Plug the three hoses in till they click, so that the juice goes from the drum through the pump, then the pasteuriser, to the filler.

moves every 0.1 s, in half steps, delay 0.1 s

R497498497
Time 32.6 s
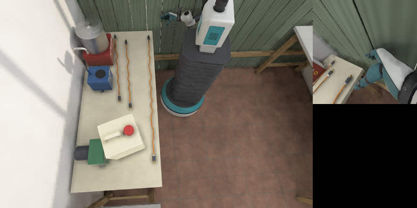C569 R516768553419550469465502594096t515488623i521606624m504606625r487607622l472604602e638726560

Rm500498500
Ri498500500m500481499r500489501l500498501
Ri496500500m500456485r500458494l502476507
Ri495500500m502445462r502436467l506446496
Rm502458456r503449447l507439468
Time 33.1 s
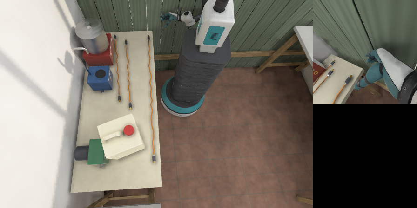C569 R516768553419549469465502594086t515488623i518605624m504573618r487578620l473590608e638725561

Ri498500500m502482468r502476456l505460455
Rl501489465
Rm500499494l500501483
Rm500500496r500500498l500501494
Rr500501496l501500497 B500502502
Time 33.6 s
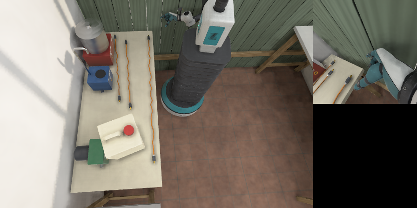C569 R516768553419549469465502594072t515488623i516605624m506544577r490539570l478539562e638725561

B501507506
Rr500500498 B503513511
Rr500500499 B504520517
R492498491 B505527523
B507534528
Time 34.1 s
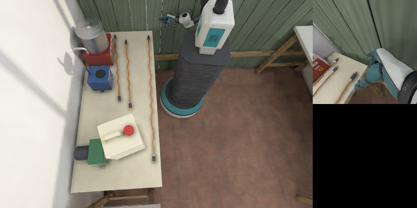C569 R511768543420549465461502592072t515488623i516605624m506544575r490540567l479539560e633726557

B508540533
B508545537
B508550542
B509554546
B510558549
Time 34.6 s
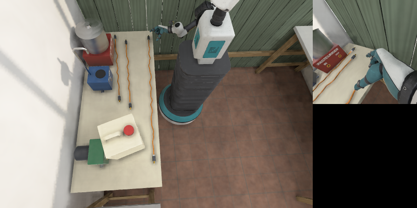C569 R493768507426549455449502586072t515488623i516605624m506544575r490540566l479539560e614726539

B511562552
B511566555
B511568556
B511569558
B511571560
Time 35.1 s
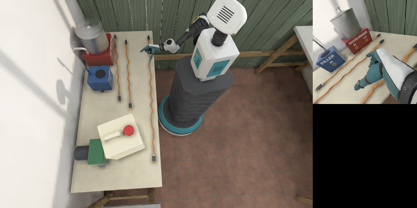C569 R477768451437549440432502573072t515488623i516605624m506544575r490540566l479539560e589726508

B511571559
B511570559
B511569558
B510567556
B510565554
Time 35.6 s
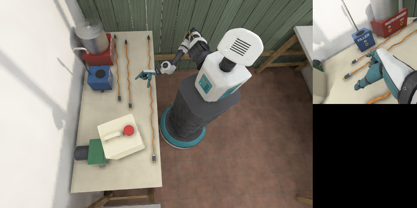C569 R473768388452550428417502556072t515488623i516605624m506544575r490540566l479539560e570726469

B510562552
B510558548
B509554546
B508548541
B508543536
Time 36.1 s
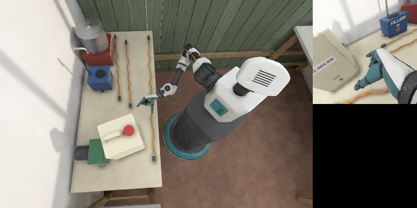C569 R481768335466550420408502540072t515488623i516605624m506544575r490540566l479539560e560726432

B507538532
B506532528
B505526522
B504519516
B502512510
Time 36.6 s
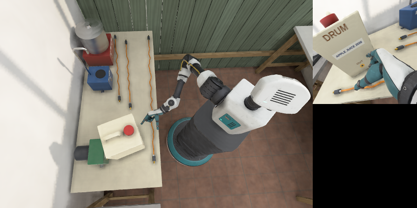C569 R490768307475550417405502530072t515488623i516605624m506544575r490540566l479539560e558726410

B501505504
hold
hold
hold
hold
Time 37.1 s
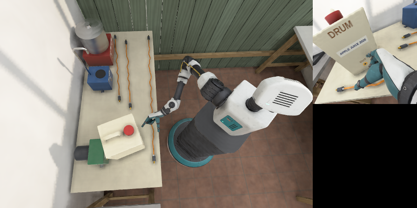C569 R491768305476549416404502529072t515488623i516605624m506544575r490540566l479539560e558726406

hold
hold
hold
hold
R487514507510506500500t500509501i500491501
R472530522519514502500t500505502i500495502m500500499l500500499
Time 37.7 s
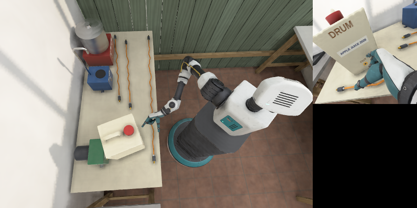C569 R491768304476549416404502529072t515488623i516605624m506544575r490540566l479539560e558726406

R463538540524518502500t500522504i500479504m500500497r500500497l500500498
R455540556527520501500t500505501i500495501m500499500r500500499l500500499
R447540566529520503500t500519501i500481501m500500499r500500498l500500499
R444538570529522503500t501529498i501473497m500500497r500501497l500501498
R441532571528522500500t502539495i503463493m500500497r500500497l501501497
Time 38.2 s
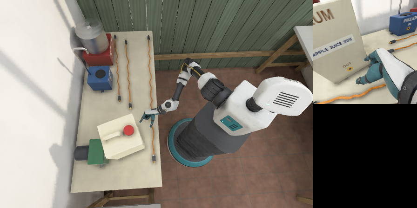C569 R480778318463565433410492542046t515504626i516587628m506543573r490540565l479539559e558728405

R435528568527522496500t500485498i499518497m500500502r500500502l501500502
R428522561523520493500t499477499i498526499m500500502r500500502l500500502
R423516554520520491500t499468500i498533500m500500502r500500502
R418510542514518486500m500500501r500500501l500500501
R413504528508516481500
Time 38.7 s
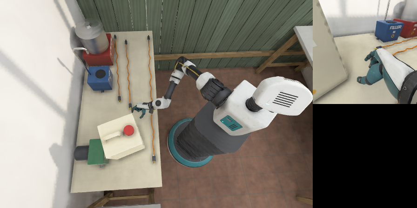C569 R462787336457579457418485556045t515506625i515589625m506544573r490540565l478540559e546724404

R410494513499512476500m500500501r500500501
R412486501493508474500
R416478489486502473500
R421472480480498471500
R430466475476490473500
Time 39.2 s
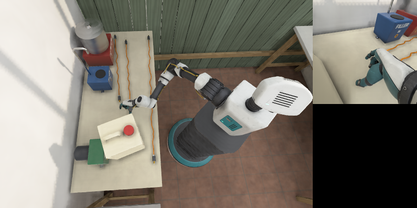C569 R439786340472586458422505562055t515499624i515594625m506543574r490540566l479539559e530721397

R442464474473484476500
R456466475472476480500
R469472475473470483500
R485484480475464490500
R498496480477460497500
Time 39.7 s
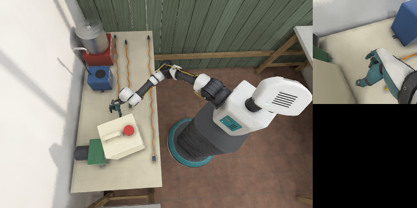C569 R425778332499576435417535543055t515499624i515595625m506543574r490540566l479539559e519717389

R512508482478454505500
R525518479477452510500
R532522477479452517500
R537522473478454524500
R537520473479458529500
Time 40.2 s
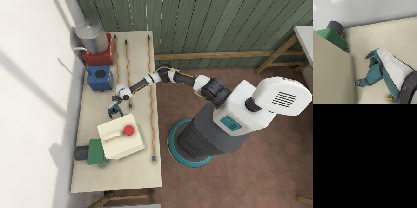C569 R429781327525562426407535498055t515499624i515595625m506543574r490540566l479539559e516720384

R535518472478462534500
R528512474480468535500
R524506476481476533500
R515500484488486521500
hold
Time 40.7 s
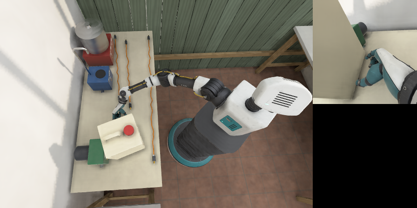C569 R437785320531556423407504464055t515499624i515595625m506543574r490540566l479539559e516726379

hold
hold
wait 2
R506494499
hold
hold
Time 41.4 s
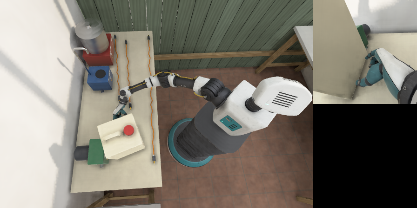C569 R437785319531556423407500462055t515499624i515595625m506543574r490540566l479539559e516726379

hold
R515496481502506501500
R529496464502510501500
R530496453500510500500
R523496446500508500500
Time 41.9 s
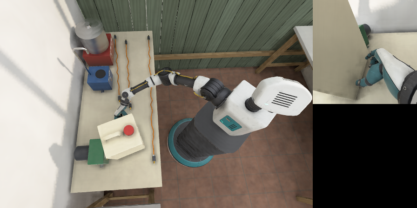C569 R440785316528556422406500466055t515499624i515595625m506543574r490540566l479539559e519725383

R518496435
R521498422496504499500t513504502
R524500409496504499500t518506503
R526500398t521508503i505497502
R523498401t524509503i506497502
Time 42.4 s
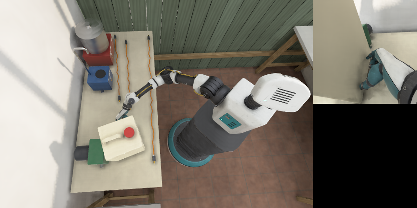C569 R442785307525558422405500470061t501494622i511597624m506543574r490540566l479539559e522729383

R522498412t525510503i506496502
R520496421t514509503i504491502
R522494425t507516502i502484501m500500497r500500497l500500498
R523494426t504522502i503478501l501500497
R524496425t505523502i504478501m500500497r500500497
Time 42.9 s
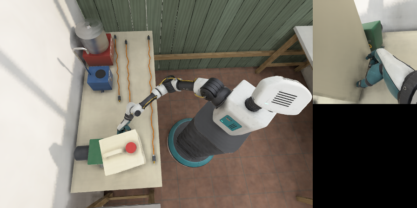C569 R446785289524557422405500470057t511497624i512595625m506544574r490540565l479539559e526740374

R527496419t506515501i504483501m500500497r500500497l501501497
R530498414t507505500i504489501m500500497r500500497
R530498414t507499500i503494501m500500497l500500498
R531498417t507497500i503497501m500500497r500500497l500500498
R534498422496498499500t507495501i503498501m500500497r500501498l500500498
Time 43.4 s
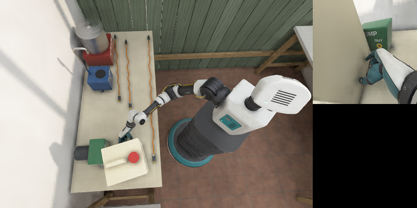C569 R450785275523558422404500472042t507510625i512590625m506544568r490540561l479540555e531749363

R538498428496500499500t507494501i503500501m500501499l500501499
R545498431497502497500t507493500i503500500m500500501r500501501l500500501
R550498435497504497500t508493500i504500500m500500503r500501502l500500502
R556498437497506497500m500500503r500500503l501499503
R556498437497508497500t509494500i504496501m500500503r500500503
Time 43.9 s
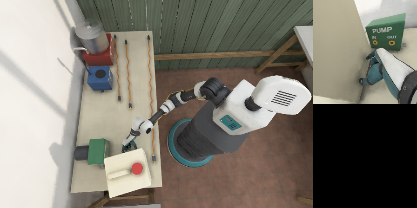C569 R458785262520558421403500475048t506507624i511596624m506544567r490541560l478540554e539757353

R551498433496510499500i504494502l500499502
R547498432496512499500m500500502r500500502
R542496431496512499500t508496501m500500502l500500501
R537496435496510499500
R524496450496504499500r500500501l501500501
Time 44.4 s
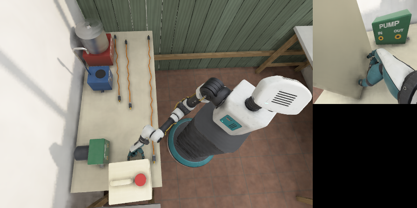C569 R469785252509557419401500489054t508504624i511602623m506544571r490541563l478539557e555764340

R512496469m500500501
R501496496t505503501i505487503
R499496514t505508501i505482504m500500498r500500498l500500498
R500498526500496500500t503513501i504479503m500500497r500500497
R499500530t501496499i502501500m500500502r500500502l500500502
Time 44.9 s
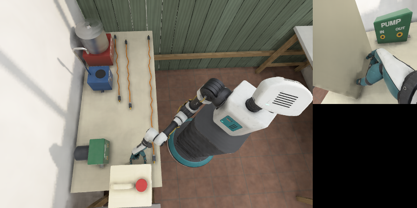C569 R471785249506556417400500492050t514504625i514593625m506544572r490541564l479539558e558765337

R498500522i500508499r500500502l500500502
hold
Rr500500502l500500501
hold
hold
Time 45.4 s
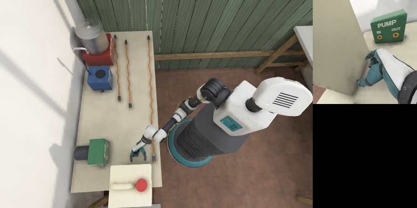C569 R471785253507556417400500491053t515500624i515594626m506544574r491541565l479539559e557764342

hold
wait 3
R522488518508500499500t500505501i500497501
R544478535517502495500t500517501i501486501m500500498r499500497l500500498
R566478535523504490500t500511500i500490500m500500501r499500500l501500500
R578484527524504486500t500509499i500493499m500500501l500500501
